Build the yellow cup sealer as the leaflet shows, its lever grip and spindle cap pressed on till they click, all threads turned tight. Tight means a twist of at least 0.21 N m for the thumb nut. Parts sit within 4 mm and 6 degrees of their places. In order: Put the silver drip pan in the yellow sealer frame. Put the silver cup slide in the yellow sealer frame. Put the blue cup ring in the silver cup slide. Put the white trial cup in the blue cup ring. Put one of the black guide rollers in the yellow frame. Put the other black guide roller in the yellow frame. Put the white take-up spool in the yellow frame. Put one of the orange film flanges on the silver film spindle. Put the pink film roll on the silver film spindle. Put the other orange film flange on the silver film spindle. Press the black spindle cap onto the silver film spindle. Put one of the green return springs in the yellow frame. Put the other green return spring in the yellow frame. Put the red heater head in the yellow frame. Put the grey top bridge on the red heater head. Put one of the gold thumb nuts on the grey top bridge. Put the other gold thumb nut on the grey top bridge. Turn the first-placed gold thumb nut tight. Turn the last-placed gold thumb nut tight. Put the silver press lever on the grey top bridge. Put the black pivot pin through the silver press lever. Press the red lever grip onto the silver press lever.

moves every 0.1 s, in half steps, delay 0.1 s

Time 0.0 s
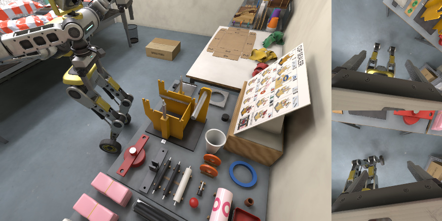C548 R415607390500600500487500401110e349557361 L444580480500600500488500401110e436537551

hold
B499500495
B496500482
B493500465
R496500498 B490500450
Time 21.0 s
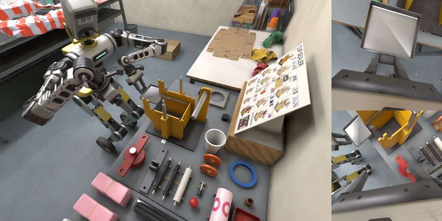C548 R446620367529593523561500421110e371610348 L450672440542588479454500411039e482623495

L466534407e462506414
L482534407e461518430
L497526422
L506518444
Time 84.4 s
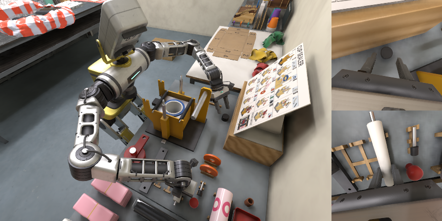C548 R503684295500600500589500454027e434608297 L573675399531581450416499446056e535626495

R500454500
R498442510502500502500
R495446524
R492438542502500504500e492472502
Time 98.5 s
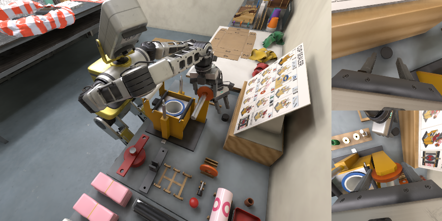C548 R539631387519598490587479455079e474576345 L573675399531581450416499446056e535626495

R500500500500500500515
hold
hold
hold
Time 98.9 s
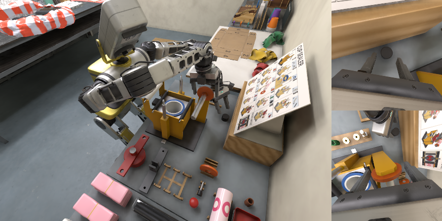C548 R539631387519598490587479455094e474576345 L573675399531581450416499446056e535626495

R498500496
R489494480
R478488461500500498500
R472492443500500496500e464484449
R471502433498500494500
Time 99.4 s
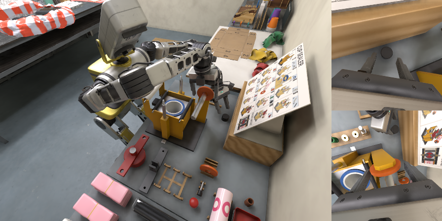C548 R536629381520598490586478455094e469574338 L573675399531581450416499446056e535626495

R471512417496500494500
R470518403496502492500
R468520397496502492500e439508428
R470522395496500494500e435510435
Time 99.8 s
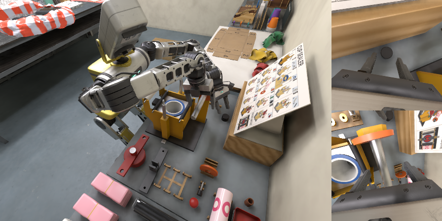C548 R529632363525596488585472455094e458574323 L573675399531581450416499446056e535626495

R474524395496500494500
R480528395496500492500
R488532396496500492500
R498536398496500492484e456530460
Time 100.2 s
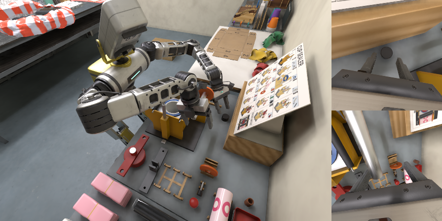C548 R524638340530594485583466456094e445580310 L573675399531581450416499446056e535626495

R510542400494500492500
R518546401494500492500
R524552405496500492500
R528554409498500494500
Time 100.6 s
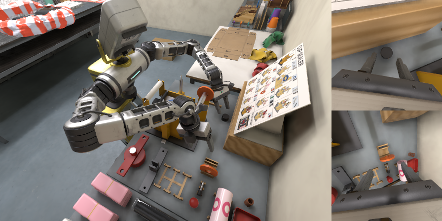C548 R527647319535592482581460457078e440588304 L573675399531581450416499446056e535626495

R530554411496500494500
R532554411496502494500e510532494
R532556411496502494500e516536495
R530554415498500494500e518536497
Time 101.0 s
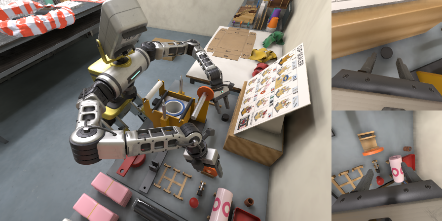C548 R533659299539590480579456458078e442596302 L573675399531581450416499446056e535626495

R525546427498500494500
R520534445
R513518471
hold
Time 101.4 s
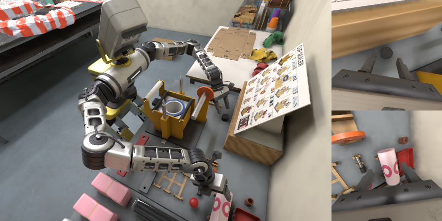C548 R538668285541588479578453458078e446602302 L573675399531581450416499446056e535626495

R502498500
hold
hold
R500500500
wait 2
R508518496
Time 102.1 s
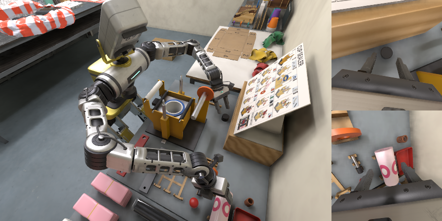C548 R539668285542588478578453458078e446602302 L573675399531581450416499446056e535626495

R518536491500498500500
R522546489
R519544487
R518536489
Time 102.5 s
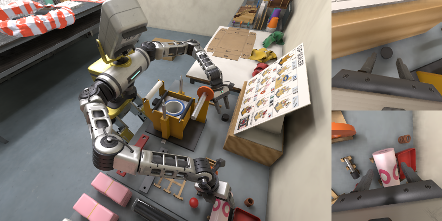C548 R542676283542588479578453459078e451608304 L573675399531581450416499446056e535626495

R514526493
R508512498
R502504498
hold
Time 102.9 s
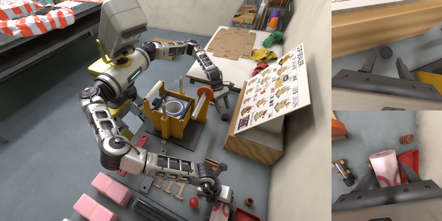C548 R544680282542588479578453459078e453611305 L573675399531581450416499446056e535626495

hold
R498500500500500500493
hold
R500500500500500500493
hold
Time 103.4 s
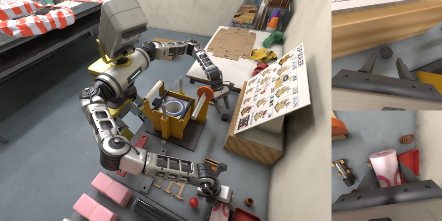C548 R544680282542588479578453459064e453611305 L573675399531581450416499446056e535626495

R500500500500500500493
hold
R500500500500500500493
hold
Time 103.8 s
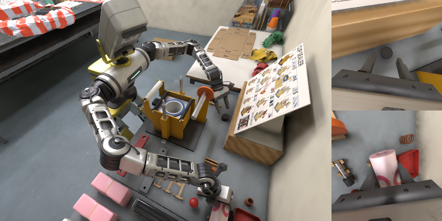C548 R544680282542588479578453459058e453611305 L573675399531581450416499446056e535626495

hold
R500500500500500500504
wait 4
R500476500
R498454502
R496442508500500500500e488462499
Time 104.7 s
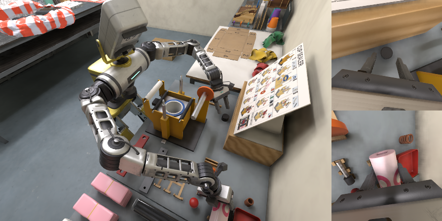C548 R544676282542588479578453459057e452609304 L573675399531581450416499446056e535626495

R487448523500500504500
R474446543502500506500
R463442562504500506500
R457440570504500508500
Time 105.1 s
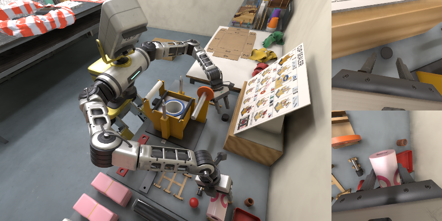C548 R539664290539590480580456458057e447600303 L573675399531581450416499446056e535626495

R455440574504500510500
R455444574506500512500
R457446572506500512500e480460505
R457448574504500510500e482460507
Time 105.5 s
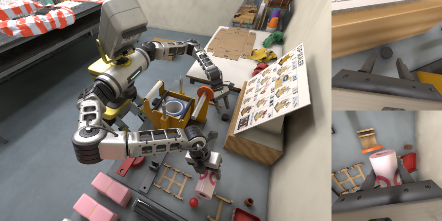C548 R529653305532593484583464456057e441592303 L573675399531581450416499446056e535626495

R457446578504500508500e480464507
R457446578e482466509
R459444578502500504500e484464511
R459444580502500504500e489464514
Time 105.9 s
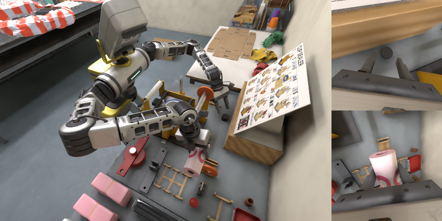C548 R520641322529595485584468456057e437584304 L573675399531581450416499446056e535626495

R461446580504498506500e495466516
R471458569e501470516
R480468555502500504500
R489482530
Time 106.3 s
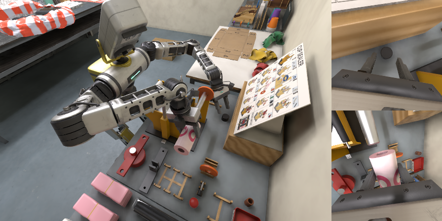C548 R514633335526596487585471456057e436579307 L573675399531581450416499446056e535626495

R499494512
R500500502
hold
hold
hold
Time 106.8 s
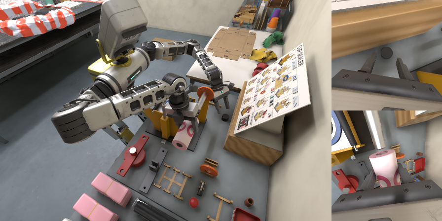C548 R513632337525596488585472455057e437577308 L573675399531581450416499446056e535626495

hold
R504498508
R509498516
R511498522
R511498522
R515498529
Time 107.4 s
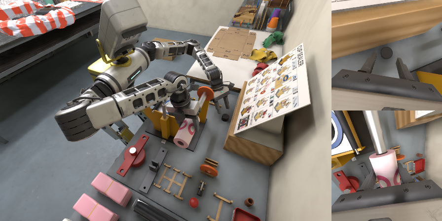C548 R515632341525596488585472455057e440576310 L573675399531581450416499446056e535626495

R520498539
R530498557e544484536
R537498571e554482548
R541498578e560484554
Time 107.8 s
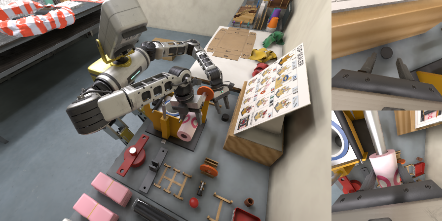C548 R520632351525596488585472455057e449574317 L573675399531581450416499446056e535626495

R539498578e558490556
R539498574e554494556
R537498569e548496554
R526498553e536498543
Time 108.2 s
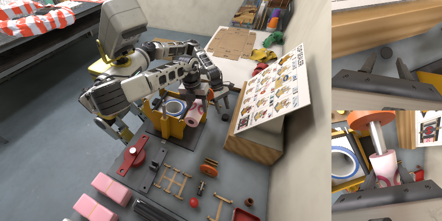C548 R528632365525596487585472455057e459572326 L573675399531581450416499446056e535626495

R518498537e523500529
R513498525e517500523
R511498522e515500519
R507500514e508500512
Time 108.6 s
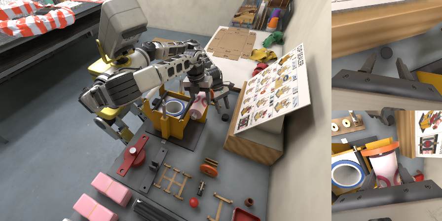C548 R532631374525596488585472455057e465572334 L573675399531581450416499446056e535626495

hold
hold
hold
R502500504500500500519
hold
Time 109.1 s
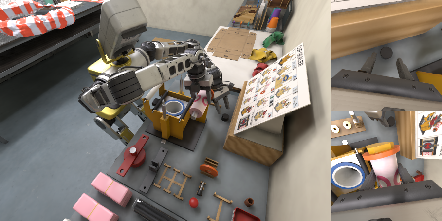C548 R533632375525596487585472455057e466572335 L573675398531581450416499446056e535626495

hold
hold
R496488500
R490462504
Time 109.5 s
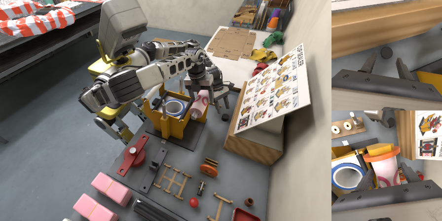C548 R533631376525596487585472455076e466572335 L573675399531581450416499446056e535626495

R486446507
R484444505
R484462491
R479486467e473490475
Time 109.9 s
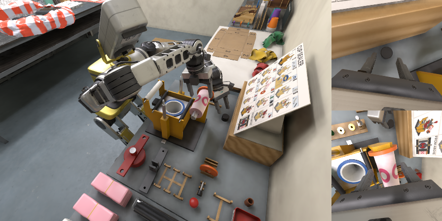C548 R530621377525596487585472455076e462568335 L573675399531581450416499446056e535626495

R472508441e462498454
R465518417e449510434
R462526404e443520426
R464534399e443526430
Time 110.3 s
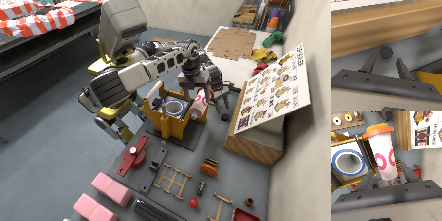C548 R524622363525596487585472455076e452570322 L573675399531581450416499446056e535626495

R474544403e449532438
R488554406e462540448
R502566412500500500520e476544457
R515574419e493544468
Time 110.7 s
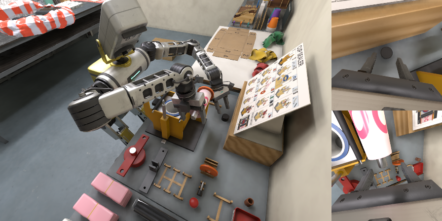C548 R520633342525596488585472455077e444578311 L573675399531581450416499446056e535626495

R525580427e505544476
R533584435e515544483
R535586438e522546489
R538586442e528546495
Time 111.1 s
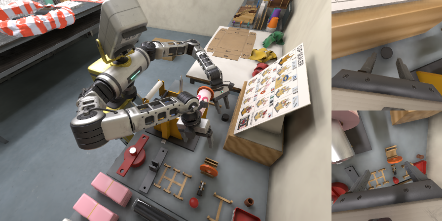C548 R525650327525596488585472455096e446588307 L573675399531581450416499446056e535626495

R536578448
R530564459
R521540473
R510518490
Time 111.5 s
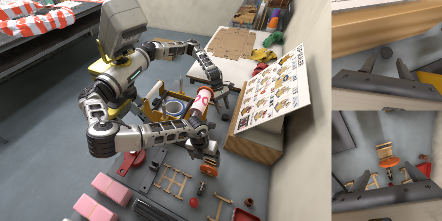C548 R532666317525596488585472455096e451596306 L573675399531581450416499446056e535626495

hold
hold
hold
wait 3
R506518498
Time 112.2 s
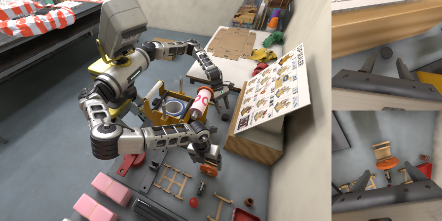C548 R533667316525596487585472455096e451596306 L573675399531581450416499446056e535626495

R512538494
R514550493
R514548493
R512540494
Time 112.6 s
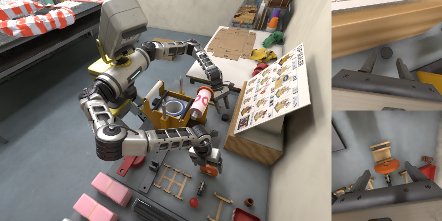C548 R535675315525596487585472455096e455601307 L573675399531581450416499446056e535626495

R508530496e514508507
R504516498e510502506
hold
hold
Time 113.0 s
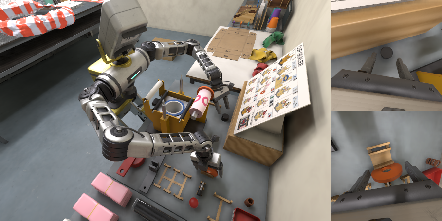C548 R537680314525596487585472455096e457603308 L573675399531581450416499446056e535626495

hold
R498500500500500500460
R500500500500500500460
R500500500500500500460
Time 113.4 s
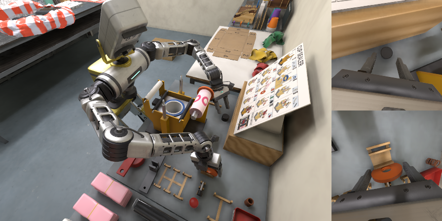C548 R537680314525596487585472455079e456603308 L573675399531581450416499446056e535626495

R500500502500500500490
R500500500500500500490
R500498500500500500490
hold
R500500500
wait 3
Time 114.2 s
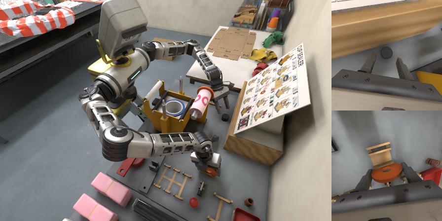C548 R537680314525596487585472455078e456603308 L573675399531581450416499446056e535626495

R500474500
R500450502
R494434506500500502500
R487434515
